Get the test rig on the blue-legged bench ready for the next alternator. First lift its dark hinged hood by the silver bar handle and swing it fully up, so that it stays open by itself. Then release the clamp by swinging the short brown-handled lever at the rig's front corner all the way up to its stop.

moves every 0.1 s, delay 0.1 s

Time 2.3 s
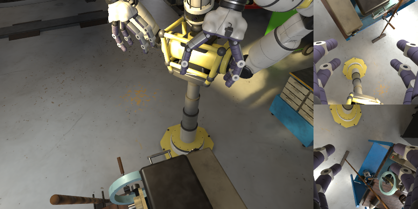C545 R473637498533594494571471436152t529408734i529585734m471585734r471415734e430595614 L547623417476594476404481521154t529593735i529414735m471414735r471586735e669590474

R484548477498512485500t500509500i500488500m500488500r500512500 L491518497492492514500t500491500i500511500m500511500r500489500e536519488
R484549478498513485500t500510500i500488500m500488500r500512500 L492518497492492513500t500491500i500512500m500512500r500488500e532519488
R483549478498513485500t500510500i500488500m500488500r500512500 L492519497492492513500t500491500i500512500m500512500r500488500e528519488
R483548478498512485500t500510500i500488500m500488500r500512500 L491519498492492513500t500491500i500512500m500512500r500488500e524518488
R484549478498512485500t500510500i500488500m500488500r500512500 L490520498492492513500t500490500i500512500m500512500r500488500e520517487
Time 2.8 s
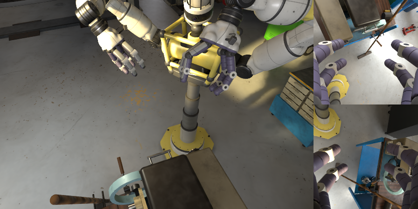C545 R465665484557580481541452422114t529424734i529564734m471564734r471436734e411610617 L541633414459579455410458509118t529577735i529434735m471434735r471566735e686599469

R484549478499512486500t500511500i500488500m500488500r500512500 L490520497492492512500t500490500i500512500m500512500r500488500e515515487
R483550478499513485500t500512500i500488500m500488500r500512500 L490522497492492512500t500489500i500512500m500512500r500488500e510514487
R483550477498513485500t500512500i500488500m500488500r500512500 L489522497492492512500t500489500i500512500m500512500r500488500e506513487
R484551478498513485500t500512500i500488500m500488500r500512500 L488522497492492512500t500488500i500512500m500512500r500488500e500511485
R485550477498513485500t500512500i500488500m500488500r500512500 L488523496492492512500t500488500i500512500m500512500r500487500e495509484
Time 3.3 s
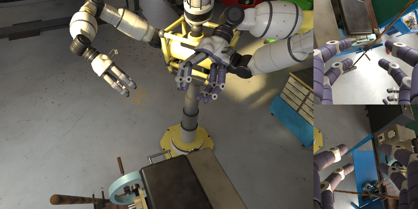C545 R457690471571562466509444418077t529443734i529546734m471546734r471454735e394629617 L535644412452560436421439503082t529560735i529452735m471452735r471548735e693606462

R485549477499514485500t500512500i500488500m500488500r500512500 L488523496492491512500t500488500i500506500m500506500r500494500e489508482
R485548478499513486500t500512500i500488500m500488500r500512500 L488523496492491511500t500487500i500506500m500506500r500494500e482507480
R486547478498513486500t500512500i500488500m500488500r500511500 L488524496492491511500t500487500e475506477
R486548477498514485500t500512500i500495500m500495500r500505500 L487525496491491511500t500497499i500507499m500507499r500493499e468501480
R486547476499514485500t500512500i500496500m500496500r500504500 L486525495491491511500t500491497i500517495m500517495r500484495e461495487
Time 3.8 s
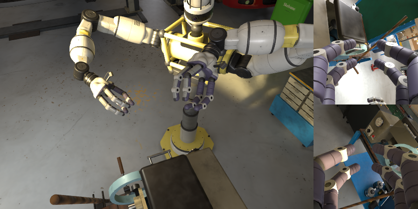C545 R450715458575541449476445420039t529463734i529527735m471527735r471472735e382653616 L528655409453538420437422501050t529539735i529463735m471463735r471537735e685610452

R488547477499514485500t500502500i500499500m500499500r500501500 L485526496491491511500t500497500i500499500m500499500r500501500e453491490
R489544477498514485500t500504498i500488497m500488497r500512497 L485526495492491511500e446491491
R490542478498513485500t500505500i500499500m500499500r500501500 L486526494492491511500i500491502m500491502e440493490
R490538479499513486500t500503501 L486525494492491510500e438497491
R492535479499513487500t500502501 L486525495493491509500r500501500e435501491
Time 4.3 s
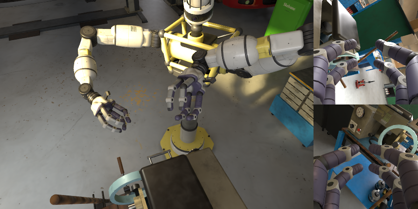C545 R444737445571521432445455429022t529473734i529521734m471521734r471478734e374681614 L521667406460514409456411505047t529536735i529464734m471464734r471536734e659607446

R493533480499512487500t500502500 L486525495493491509500e434506491
R493532480498512487500t500502500 L485524494493492509500e433510492
R493531480498512488500 L485526493493492509500e433515492
R494530479498512487500e505555497 L484528492493491509500e430522492
R496531477499513485500e508554493 L482532492492490510500e425532491
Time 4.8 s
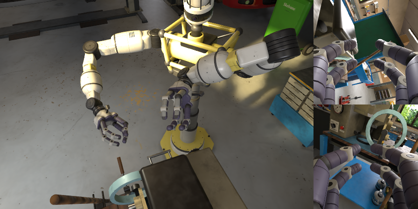C545 R440753433559505420424469442024t529475735i529525734m471525734r471475734e373709612 L514679403472496404472405512047t529536735i529464734m471464734r471536734e626612441

R497530476499513486500e510555493 L480534491492490510500e428537493
R498526479499512488500e511551495 L481533492493492509500e433529504
R497520482499511489500e511544496 L483529493494493508500e437512522
R500517483499510489500e514545496 L484527495495494507500e438507531
R499518482500510490500 L483528493496495505500e446511528
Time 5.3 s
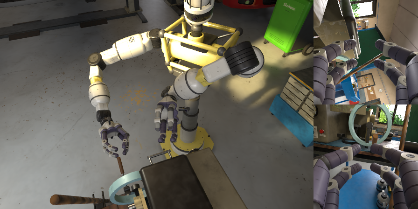C545 R438765421543491410410488458024t529475735i529525734m471525734r471475734e378732606 L504696399489479403488403522047t529536735i529464734m471464734r471536734e589626443

R500516483500509491500 L485527492498496503500e459514520
R501511487499508493500 L489521494500497502500e475513510
R500506492499506495500 L493512497e488507504
R499504497 L498505498
R500501499
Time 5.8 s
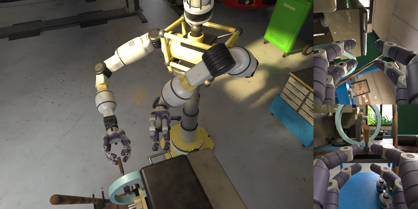C545 R437771414531486406405500469024t529475735i529525734m471525734r471475734e385751604 L498706396495474404492404526047t529536735i529464734m471464734r471536734e568633453

L501500500
L500500500501500500500
hold
Rt500505500i500495500m500495500r500505500 L500499498t500495500i500504500m500504500r500495500
L500497488
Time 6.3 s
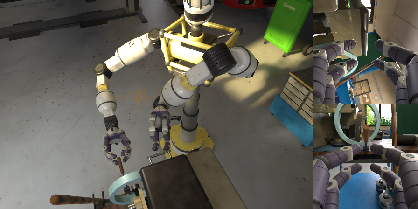C545 R437771414530486406405500469023t529476735i529525734m471525734r471475734e386753604 L498706396495476403492403525047t529536735i529464734m471464734r471536734e569633452

Rt500505500i500495500m500495500r500505500 L499494476t500495500i500504500m500504500r500495500
Rt500505500i500495500m500495500r500505500 L498492468t500495500i500504500m500504500r500495500
Rt500502499i500497499m500497499r500503499 L499491466501500500500t500495500i500504500m500504500r500495500
Rt500509496i500487495m500487495r500513495 L499493472501500500500t500495500i500504500m500504500r500495500e510496496
Rt500503499i500496499m500496499r500504499 L499495479t500495500i500504500m500504500r500495500
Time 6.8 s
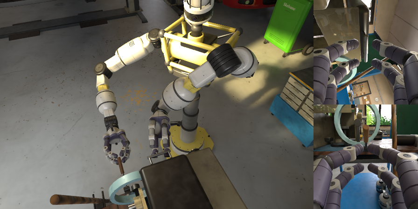C545 R437771414530486406405500470009t529483734i529518734m471518734r471482734e386753605 L498703383496476403492403525032t529527735i529470734m471470734r471529734e573632449

Rt500507498i500491497m500491497r500509497 L499497488t500495500i500504500m500504500r500495500
Rt500510496i500486494m500486494r500514494 L500498492t500495500i500504500m500504500r500495500
Rt500498501i500501501m500501501r500499501 L501499496t500495500i500504500m500504500r500495500
Rt500495503i500506503m500505503r500495503 Lt500495500i500504500m500504500r500495500
Rt500495502m500506502r500494502 Lt500495500i500504500m500504500r500495500
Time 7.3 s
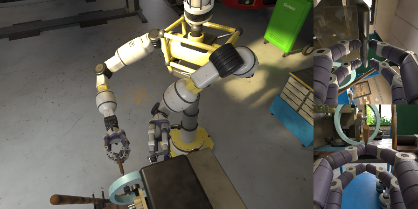C545 R437771414530486406405500469000t529487733i529511732m471512733r471488733e386753605 L497701376496476403492403524017t529519735i529476734m471476734r471521734e575631448

Rt500498501m500503501r500497501 Lt500495500i500504500m500504500r500495500
Lt500495500i500504500m500504500r500495500
Lt500495500i500504500m500504500r500495500
Lt500500499i500504501m500504501r500501500
Lt500501499i500504500m500504500r500501499
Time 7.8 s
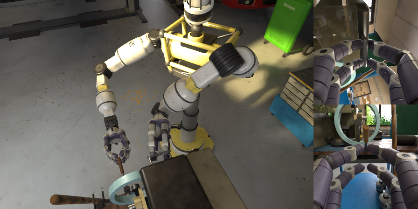C545 R437771414530486406405500469006t529484735i529516735m471516734r471484734e386753605 L497701376496476403492403524004t529512735i529482734m471482734r471515735e575631448

Li500505500m500505500
Li500505500m500501500
L500500500i500505500
Lt500497499i500505498m500506498r500495499
Lt500488495i500516492m500520492r500482493
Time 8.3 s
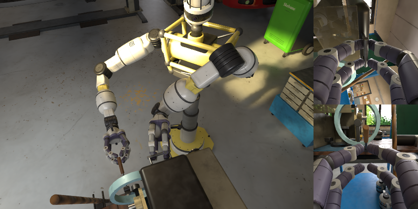C545 R437771414530486406405500470006t529484735i529516735m471516734r471484734e386753605 L497701376496476403492403524000t529514734i529488735m471485735r471517734e575631448

Lt500480490i500527485m500531485r500471486
Lt500478489i500531483m500534482r500467483
Li500529484
hold
hold
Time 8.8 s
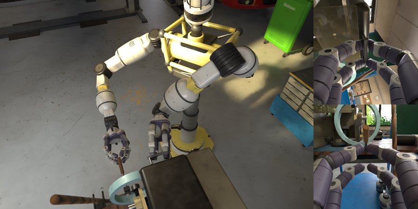C545 R437771414530486406405500469006t529484735i529516735m471516734r471484734e386753605 L497701376495476403492403524000t530510733i529492733m471488734r471514733e576630448

L500493501501498501500
L500483500503498502500
L501470498505498503500
L502460495507498504500e528473504
L503450491509498505500e536469505
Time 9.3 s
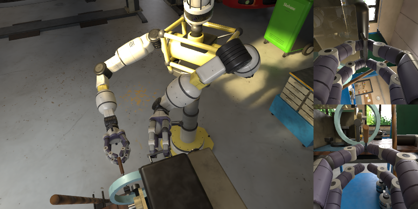C545 R437771414530486406405500469006t529484735i529516735m471516734r471484734e386753604 L497694375494483402493402518000t530509733i529492733m471487734r471513733e582625448

L505445487511497505500e542471504
L506445482511497505500e543476502
L507447479510497505500e544488492
L509449475510497505500e543499484
L510451472510497505500e537499488
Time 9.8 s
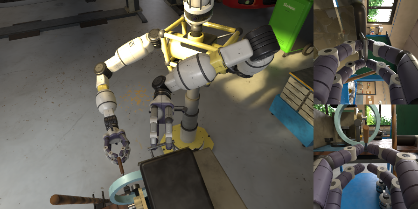C545 R437771414530486406405500469006t529484735i529516735m471516734r471484734e386753605 L500671368495502400499400498000t530509733i529491733m471488733r471513732e607611447

L511455469509497505500e528497495
L512456466509497505500e522498497
L513459463509497504500e517500497
L514463462509496504500e511501496
L515466459509496504500e506504495
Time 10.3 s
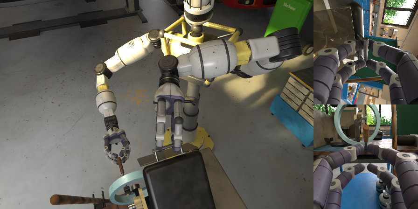C545 R437771414530486406405500470006t529484735i529516735m471516734r471484734e386753605 L506646349493526404507404473000t530509733i529491733m471488733r471513732e627611442

L516469457509496504500m500531484r500471485e501506494
L516473455509496503500e496507494
L517476454509496503500e491508493
L516481457508496503500e487509494
R500500501 L514486463506496502500e483508495
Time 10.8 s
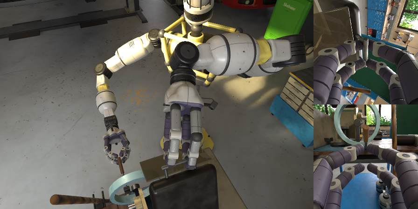C545 R437771414530486406405500470006t529484735i529516735m471516734r471484734e386753605 L513632325490547412514413452000t530509733i529492733m471488732r471513732e632615437

L511490472504496501500m500530486r500470485e482506497
L509493479502495500500
L505496489
hold
hold
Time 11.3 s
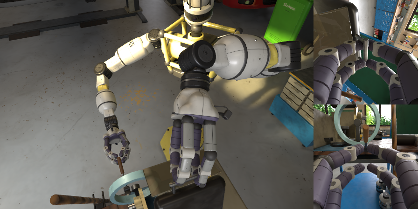C545 R437772414530486406405500470006t529484735i529516735m471516734r471484734e386753605 L517630314488554417517419444000t530509733i529492733m471488732r471513733e628619434

L502498501
L501500500t499486492i500521489m500523490r500477489
L502499499t500495498i500507497m500508497r500492497
L502497499t500501500i500499500m500499500r500501500
L502496499t500503500i500497500m500498500r500503500
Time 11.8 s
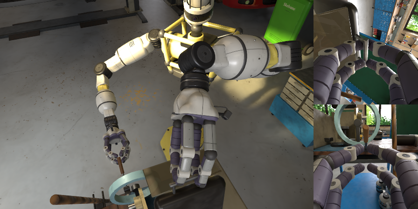C545 R437771414530486406405500470006t529484735i529516735m471516734r471484734e386753605 L518629313488553416517418446000t530510733i529491733m471487732r471513733e629619434

L502495502t500505500i500497499m500497500r500506500
L502494505t500510500i500492498m500494500r500508501
L501493510t499509501i500493498m500493501r500505501
L498491515i500496498m500493501r500503501
L496492515m500499501
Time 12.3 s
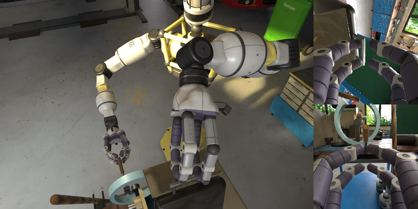C545 R437772414530486406405500469006t529484735i529516735m471516734r471484734e386753605 L518626315491553415518417447020t530520734i529475735m471477734r471520733e627618435

L498495503m500502501r500501501
R500501499 L502499488i500502501r500501501
L507499476m500502500
L510498469
R499500500 L511500467i500504500
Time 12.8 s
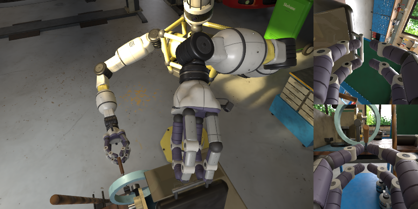C545 R437771414530486406405500470006t529484735i529516735m471516734r471484734e386754605 L520622312492553416518418446021t529521734i529475735m471478735r471522735e624618436

L511501467
R500500500 L509501472i500504500
L507501478
L506501483
L505501486
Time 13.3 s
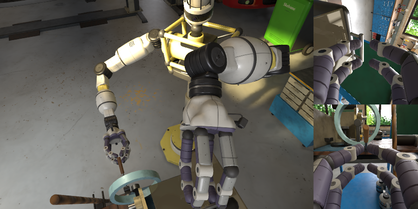C545 R437771414530486406405500470006t529484735i529516735m471516734r471484734e386753605 L525623298492554416518418445019t529521734i529477735m471478735r471522735e618623433

L503501489i500504499
L503500492
L503502491i500506499
Li500508498
L502502493i500509498
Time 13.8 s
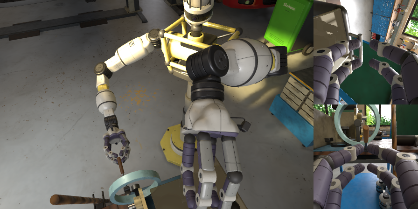C545 R437771414530486406405500470006t529484735i529516735m471516734r471484734e386753605 L525623295493554416518418446022t529521734i529474735m471478735r471522735e616624432

hold
R500500498 L502502494i500510498
R502498492 L500500502i500510498
R505497484 L498497512i500511498
R509495476 L496494527e521485507
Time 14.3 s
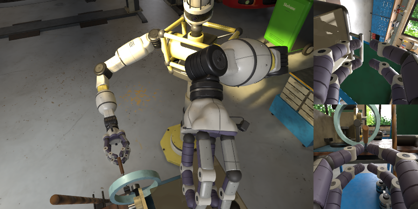C545 R438771412530486406405500469006t529484735i529516735m471516734r471484734e386753603 L525623296493553416518418446017t529521734i529479734m471478735r471522735e617624433

R510494473500500500500 L495493541e526481510
R509492475 L497494547i500496501e527482511
R506493479501500500500 L501497545i500494501
R505493483 L503499544i500494501
R504490488 L504499545
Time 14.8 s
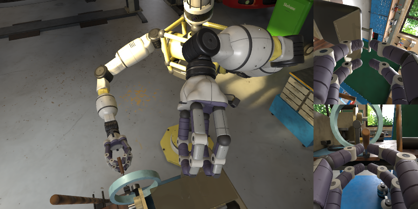C545 R441768400531486406405500468006t529484735i529516735m471516734r471484734e390752591 L524620315492551414518416449014t529521734i529482734m471478735r471522735e631615437

R503489491502501500500 L503498541
R502486492 L502498533
R504481489502500501500i500499500 L501500523
R506478486503500501500 L500500517
R506477483504500501500 L500500509
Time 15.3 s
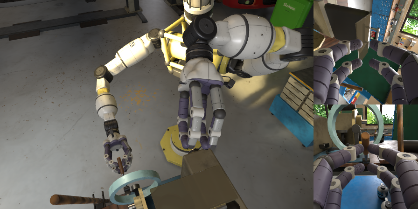C545 R443761394531489406405500468008t529484735i529517735m471516734r471484734e391749587 L526619336492551415518416448017t529521734i529479734m471478735r471522735e640611441

R507479482504500502500i500498499
R507481481503500502500i500497499
R507483480503500501500
R508485479504500501500t500502499i500495498
R509486478504500502500 L501500501
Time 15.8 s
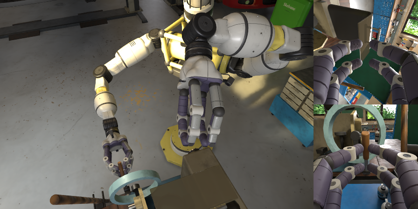C545 R446752384532496405405501468010t529483735i529518735m471516734r471484734e392743579 L526619337492553415518417447017t529521734i529479734m471478735r471522735e640610441

R507490480503501502500i500494498
R506493484502501501500t501503499i500493498
R504496489502500501500
R503497492i500492498
R503498495t500504499i500492498
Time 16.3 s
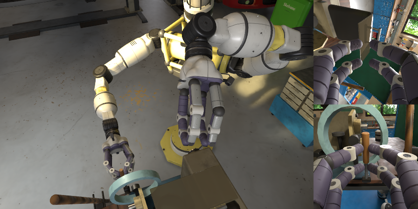C545 R449748376532500405405500468010t530483735i529519735m471516734r471484734e395737570 L526619338492553415518417447017t529521734i529479734m471478735r471522735e640610442

Ri500491498
hold
Rt500505498i500491497
Rt500506498i500490497
L500500499
R501500502t500493498i500503497m500513500r500488500
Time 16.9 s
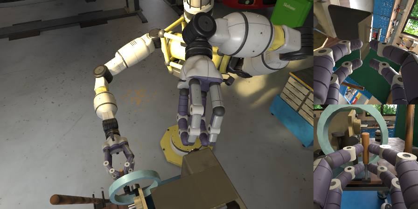C545 R449748376532500405405500468010t530482735i529518735m471516734r471484734e395736569 L526619338492553415518417447017t529521734i529479734m471478735r471522735e640610441

R498500510t500485498i500516497m500522500r500478500
R493500523t500480498i500520497
R487500536t500486501i500517501
R485501543t500494501i500508502 L499499502
R485500544i500502502
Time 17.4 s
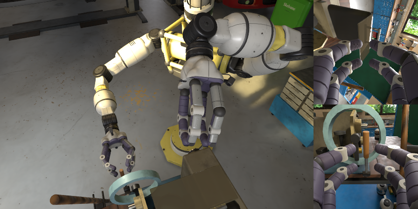C545 R445747387531502405405500469050t530462734i529537733m471537734r471463734e392743579 L526619337492553415518417447017t529521734i529479734m471478735r471522735e640610441

R487500541
R490500535
R493501527 L499500500
R495501521
R497500513 L499500500
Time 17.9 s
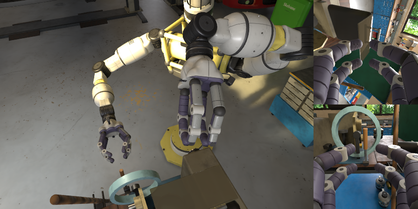C545 R439747405531501405405500469051t530462734i529538734m471538734r471462734e385747599 L526619338492553415518417447017t529521734i529479734m471478735r471522735e640610441

R500500506
L501500499
hold
hold
hold
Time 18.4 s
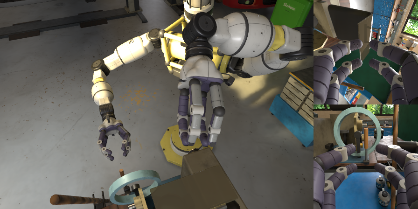C545 R439747408532501405405500468051t530462734i529538734m471538734r471462734e383745602 L526619337492553415518417447017t529521734i529479734m471478735r471522735e640610441

hold
hold
R500500500
hold
hold
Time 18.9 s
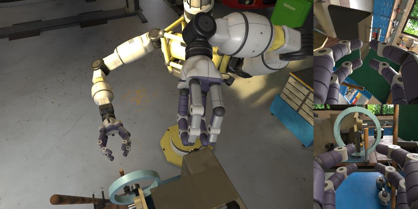C545 R439747408532501405405500468051t530462734i529538734m471538734r471462734e383744602 L526619337492553415518417447017t529521734i529479734m471478735r471522735e640610441

hold
hold
hold
hold
hold
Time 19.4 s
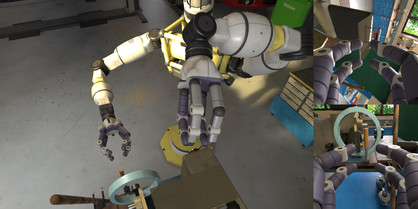C545 R439747408532501405405500468051t530462734i529538734m471538734r471462734e383744602 L526619337492553415518417447017t529521734i529479734m471478735r471522735e640610441

done
